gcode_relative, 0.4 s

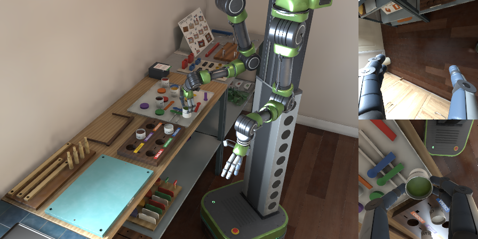R 278 -297 97, 0 0 -100, -14 99 0, 45, tips 0 -31 145, 12 31 146, -12 31 146. L 385 358 166, 50 24 -83, -69 -46 -55, 126, tips 0 75 145, 12 -74 147, -12 -74 147. Base. Camera 1135 1395 1305, -36 -75 -56, -90 43 0

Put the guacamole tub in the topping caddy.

T1 G91 G1 X33.1 Y20.9 Z29.1 A-0.1 B0.0 C8.8 S30.2
